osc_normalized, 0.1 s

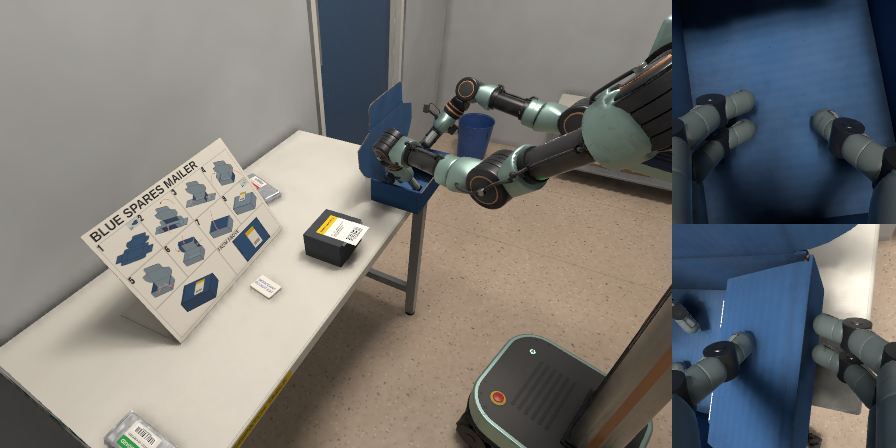R 676 -93 70, 38 43 -82, 39 -88 -28, 41, tips 0 -30 146, 12 28 147, -12 28 146. L 624 43 23, 12 -49 -86, -99 -4 -11, 40, tips 0 29 145, 12 -28 147, -12 -28 147. Base. Camera 2 881 750, 58 -50 -64, -69 -72 -6

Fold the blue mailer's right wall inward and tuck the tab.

[0.004, 0.001, -0.011, -0.003, -0.011, -0.013, 0.38, 0.000, 0.012, 0.004, 0.000, 0.000, 0.000, 0.000, 0.000, 0.000, 0.000, 0.000, 0.000, 0.000, 0.000, 0.000, 0.33, 0.000, 0.000, 0.000, 0.000, 0.000, 0.000, 0.000, 0.000, 0.000, 0.000, 0.000, 0.000]
